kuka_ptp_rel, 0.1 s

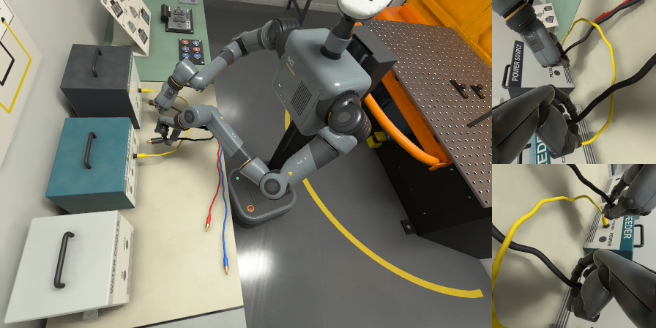R joints 4 52 -26 118 21 -61 -23, 550 -309 896, 36 -54 -76, 61 75 -25, 0, tips 16 34 107, 24 53 109, 6 45 63, -14 43 56. L joints 42 17 -59 96 17 -64 -16, 583 -95 928, 56 24 -79, -22 97 14, 0, tips 17 -33 107, 25 -54 110, 6 -45 63, -14 -42 56. Torso joints 701. Base. Camera 619 465 1719, -34 -39 -86, -90 39 18

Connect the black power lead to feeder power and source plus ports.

R: PTP_REL {A1 0.97, A2 -0.07, A3 -0.24, A4 -1.15, A5 1.04, A6 0.21, A7 -0.90}
L: PTP_REL {A1 1.13, A2 -1.28, A3 -0.47, A4 -3.57, A5 1.33, A6 2.15, A7 -1.52}
L: GRIP(0.5)
